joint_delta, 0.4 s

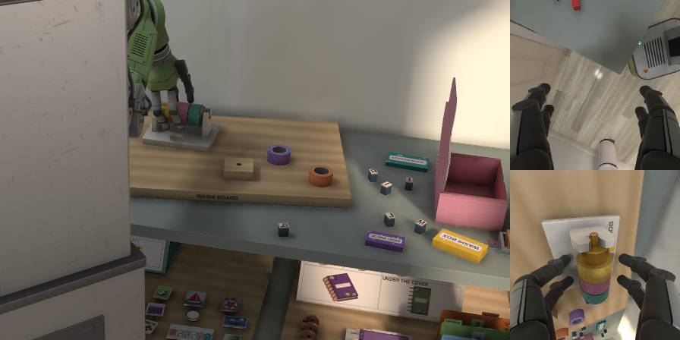R joints 38 -13 62 61 23 -115 43, 419 -542 907, 5 -36 -93, 69 -67 30, 71, tips 19 -44 147, 18 43 146, -18 43 146, -18 -43 147. L joints -24 2 76 36 134 137 133, 527 -25 986, 5 -12 -99, -93 35 -9, 126, tips 18 74 147, 18 -74 147, -18 -74 147, -18 74 147. Torso joints 733. Base. Camera -1071 347 1707, 70 -53 -48, -57 -82 6

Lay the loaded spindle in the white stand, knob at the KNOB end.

R495495522519528446525500t500500500i500500500m500501500r500499500 L500499508491501498501500 T498 B500500500
